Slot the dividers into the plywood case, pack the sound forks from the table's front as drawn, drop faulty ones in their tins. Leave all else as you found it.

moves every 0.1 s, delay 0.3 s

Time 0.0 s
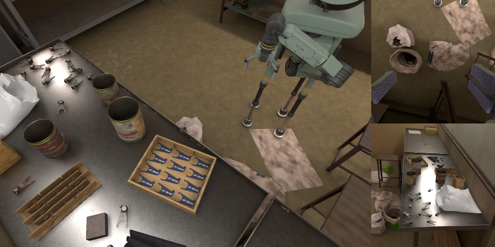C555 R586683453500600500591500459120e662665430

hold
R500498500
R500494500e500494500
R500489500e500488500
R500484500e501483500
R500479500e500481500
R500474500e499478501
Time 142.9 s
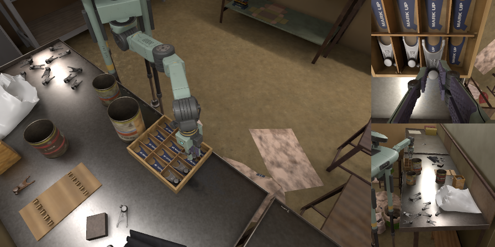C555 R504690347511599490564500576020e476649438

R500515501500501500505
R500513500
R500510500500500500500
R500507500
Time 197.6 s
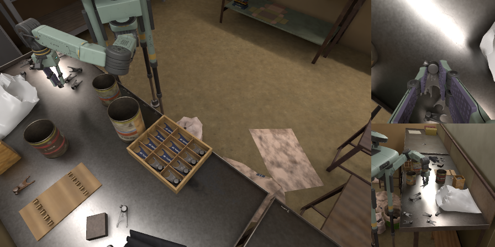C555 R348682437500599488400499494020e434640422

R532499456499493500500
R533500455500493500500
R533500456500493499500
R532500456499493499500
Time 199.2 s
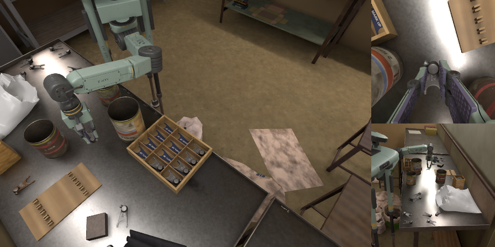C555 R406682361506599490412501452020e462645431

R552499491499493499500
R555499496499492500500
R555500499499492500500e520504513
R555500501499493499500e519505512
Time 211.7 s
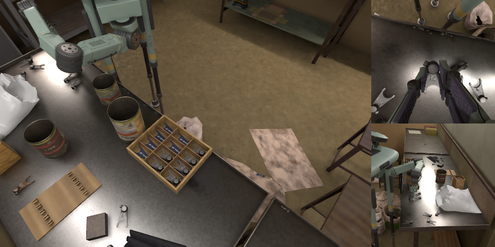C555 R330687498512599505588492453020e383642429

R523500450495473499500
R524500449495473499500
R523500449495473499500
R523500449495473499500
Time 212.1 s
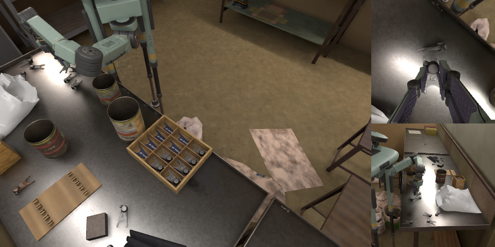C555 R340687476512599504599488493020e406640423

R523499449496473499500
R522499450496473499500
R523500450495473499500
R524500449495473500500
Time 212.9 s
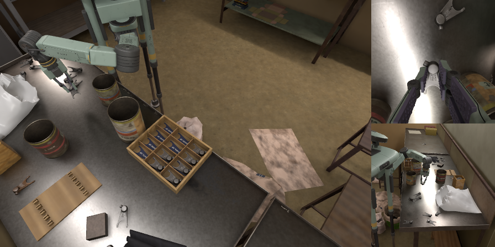C555 R360687431512599501571490570020e442638425

R523499448495472500500
R522500450495473500500
R522500450495473500500
R522500450495474500500
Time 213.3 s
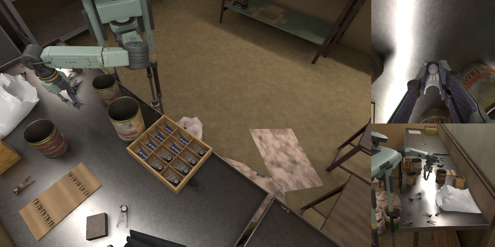C555 R370687409512599500536495593020e450637428

R522500449495473501500
R523500450494473501500
R525499450494472500500
R528499454494471500500
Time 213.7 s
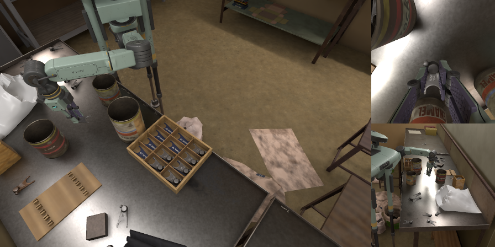C555 R380687387512599499496501600020e452637429

R532500457494469501500
R538500463494467502500
R543500468494466502500
R549500475494465501500
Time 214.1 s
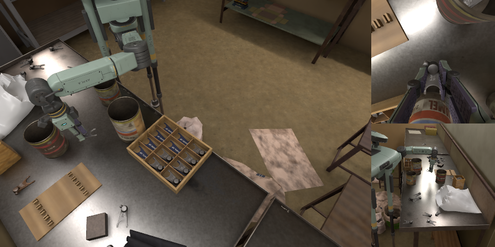C555 R392687365512599497454508588020e450637428

R551499483495466501500
R554499490495466502500
R555499497495468502500
R554500505495470501500
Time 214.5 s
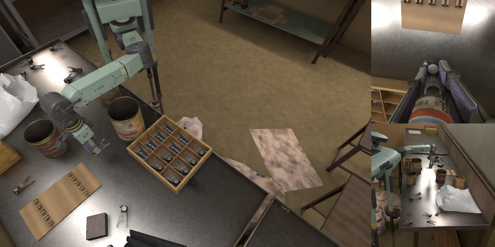C555 R411687351511599495417512554020e453638429

R554500509495471501500
R553499512496473502500
R554499513496473502500
R554500513496473502500
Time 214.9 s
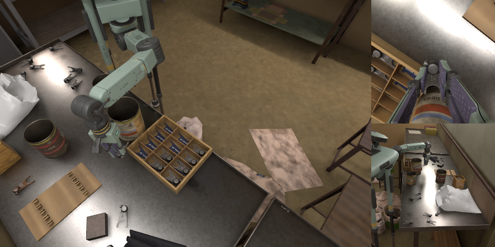C555 R435687349512599494401512506020e465638435

R555500513497472502500
R553500513497473502500
R552501513496474502500
R545503511496477502500
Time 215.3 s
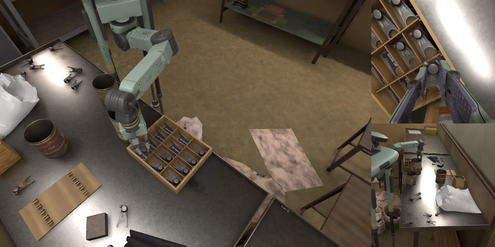C555 R458687354512599492407508465020e477636445

R536505509497482501500
R523504505499488501500
R512503503500493500500
R504501501
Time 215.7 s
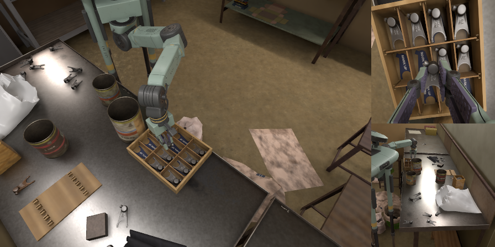C555 R480688359511599491427502432020e486636454

hold
hold
hold
R500506500499500501500
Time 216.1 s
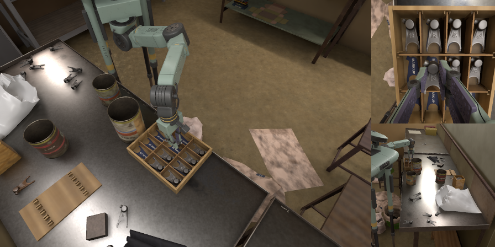C555 R487689361512599491436501423020e488637456

R500513500
R501518500
R500519500
R500518500
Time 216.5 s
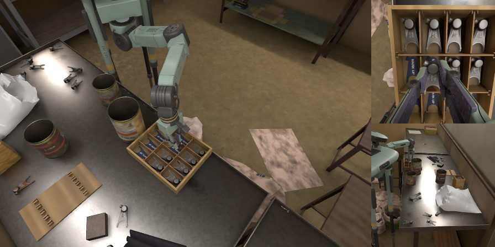C555 R487691361511599490436500424020e488637456

R500516500
R500511500
R500506500
R500502500
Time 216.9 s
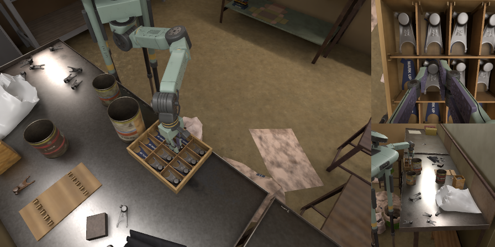C555 R487699361511599490436500424020e490641457

hold
hold
R499500500500500500510
hold
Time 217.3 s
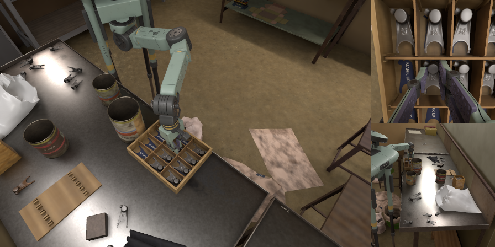C555 R487701361511599490436500424020e490642457

R500500500
hold
hold
R500501500500500500492
R500498500
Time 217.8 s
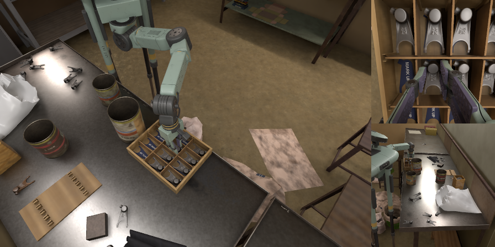C555 R487701361511599490435500424027e490642457

R500492500
R500484500
R500479500
R495477499501505499500
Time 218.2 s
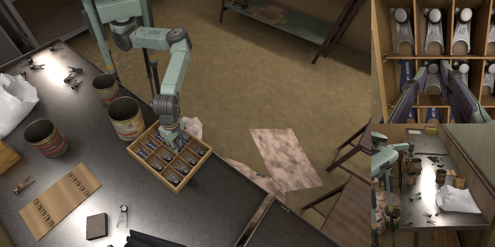C555 R487701361511599490435500424023e491642457

R487476496502514499500
R474480491503524498500
R461488487504532498500
R452495484505535497528
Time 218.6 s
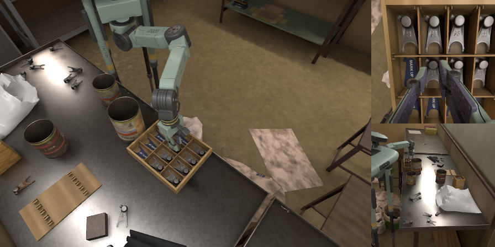C555 R487693361511599490433500425022e489639456

R447499482505536497500
R447500483504536498500
R446500483504536498500
R448500485504536498500
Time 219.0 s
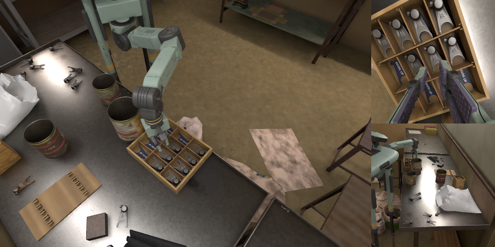C555 R471687356510599491408506461022e482637449

R446500488504538498500
R446500493504540498500
R445500500504543498500
R446500509504545498500
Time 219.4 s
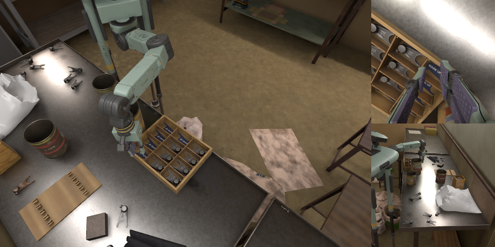C555 R445687348509599493403510523033e467639436

R448500518504546499500
R454500526504545499500
R458500534504544499500
R463500540504541499500
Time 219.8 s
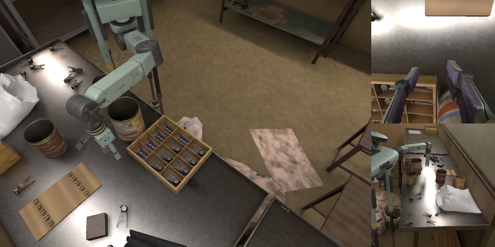C555 R424687349508599493431510572050e461639432

R467500546504540499500
R472500548504538499500
R474500548504536499500
R475500548503535499500
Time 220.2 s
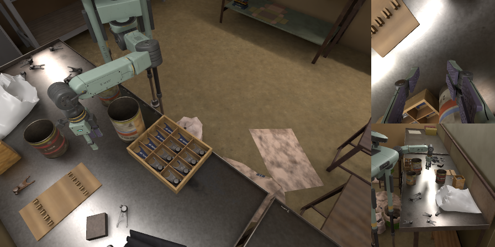C555 R405687363507600494490507599050e462639432

R474500549503535500500
R475500549504535500500
R474500549504535499500
R474500549503535499500
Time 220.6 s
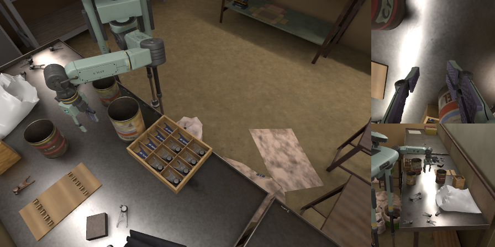C555 R393687384506600494545502589050e465639435

R474500548503535500500
R474500549503535500500e487510489
R473500550503536500500e482509487
R473500550503536499500
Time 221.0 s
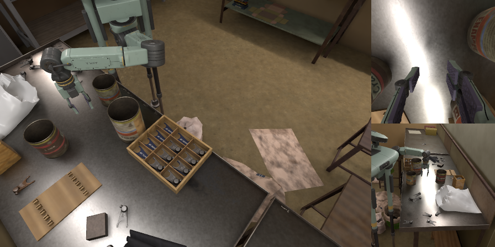C555 R382687406505600495585499553050e465640434

R474500549503536499500
R474500549503536500500
R473500550503536500500
R473500550502536500500
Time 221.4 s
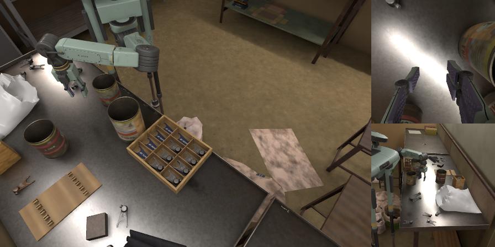C555 R369687430503600496600496495050e454643427

R474500549502536501500
R474500549502536501500
R473501550502536500500
R473501549502536500500
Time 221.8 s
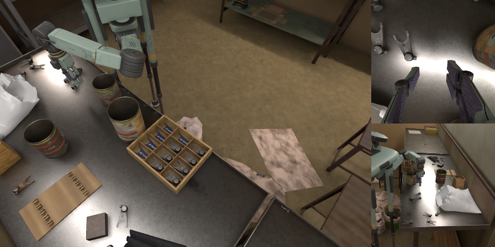C555 R358687451502600497583497444050e437644422

R474503547502535501500
R477506543502533501500
R481509536501528501500
R487509525501519501500
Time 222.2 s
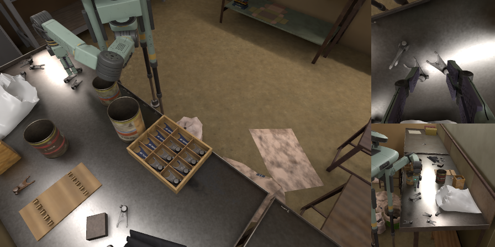C555 R348687470501600499548498412050e420644420

R492506515501512501500
R496503506
R499501502500501500500
hold
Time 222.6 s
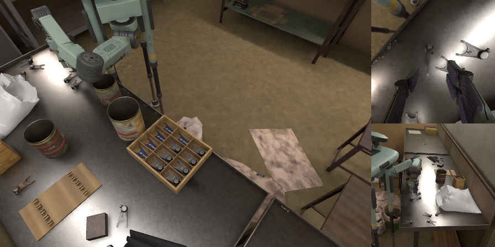C555 R340690486500600499508499400050e401647422

hold
hold
hold
R499506503500499500500
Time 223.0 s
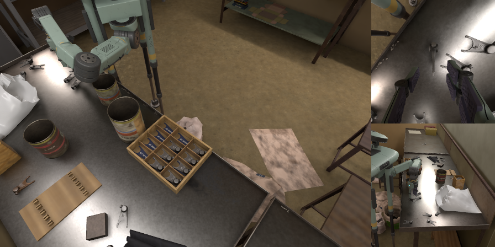C555 R339691488500600500503500400050e398647422

R499511507500498500500
R499516508500497500500
R499518507
R499516506
R499512505500499500500
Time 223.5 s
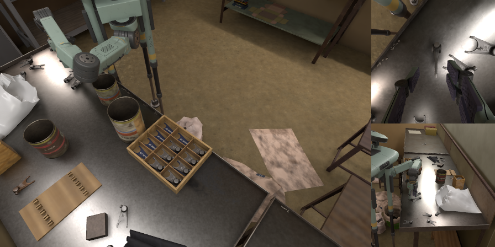C555 R339694489500600500505500400050e397648422

R500506506
R500502507
R499500507
R499500508
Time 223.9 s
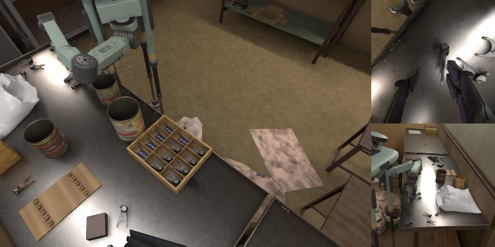C555 R338700492500600500507500400050e395650422

R499500508
R500500507
R500500506
R499500505
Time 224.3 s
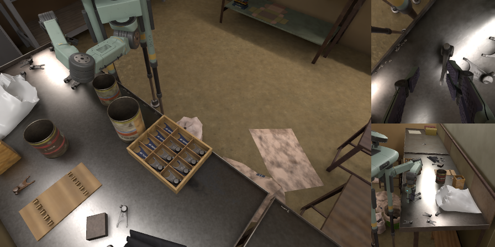C555 R338700495500600500507500400050e392649424

hold
hold
hold
hold
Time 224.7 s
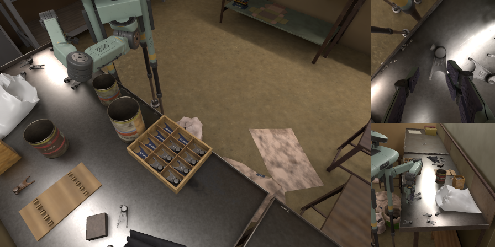C555 R338701498500600500507500400050e390648425

hold
R504499499501501498483
R508498498501501495500
R511497498500501493500
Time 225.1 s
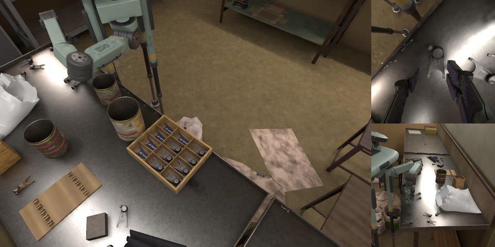C555 R338700498500600500507500400050e390648425

R511498497500501492485
R510502498500501493500
R509506498500501495500
R505508499500501497500
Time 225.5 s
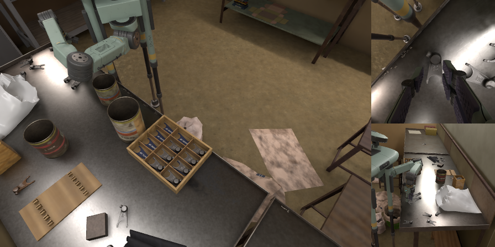C555 R341700497508600500505500400030e390649424

R502508499500500499494
R500505500
R500502500500500500500
hold
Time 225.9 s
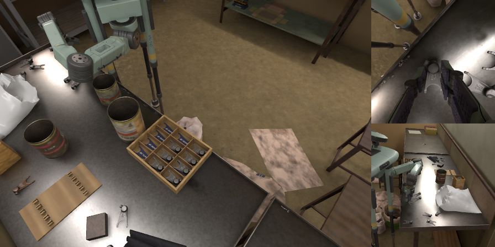C555 R344702496514599500504500400027e390650424

R500501500
R500501500500500500494
hold
R500501500500500500494
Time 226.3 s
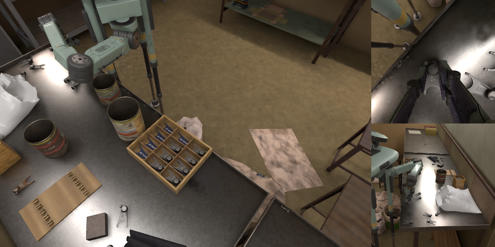C555 R344703496514599500504500400022e390650424

hold
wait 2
R500493500
R500486500
R500478500
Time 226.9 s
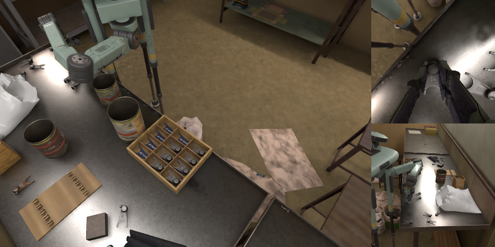C555 R344703496514599500504500400020e390650424

R500473499500498500500
R503472492499491500500
R507476482497483500500
R513483467496475500500
